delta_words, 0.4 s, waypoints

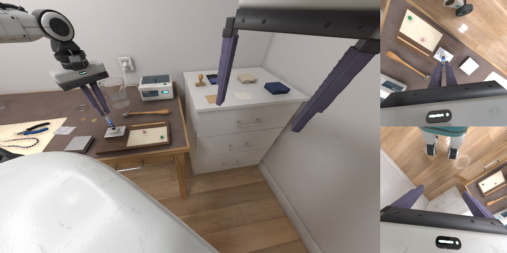R 123 141 195, 0 100 0, -83 0 55, 128. L -334 296 393, 0 100 0, -62 0 -78, 12. Camera 450, 0 69 72, 100 0 0

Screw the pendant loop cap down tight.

R left 1 tipaway 0 L away 1 cw 46 close 12
